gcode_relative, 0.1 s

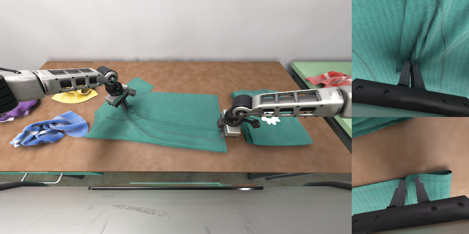R 340 -221 819, -3 0 -100, -100 5 3, 22. L 496 274 822, -1 1 -100, -90 43 1, 5. Base. Head 0 58. Camera 109 0 1339, 53 0 -85, 0 -100 0

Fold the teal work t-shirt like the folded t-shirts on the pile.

T1 G91 G1 X-2.3 Y0.9 Z-0.7 A0.0 B0.0 C0.0 S17.0
T2 G91 G1 X0.0 Y0.0 Z0.0 A0.0 B0.0 C0.0 S6.5
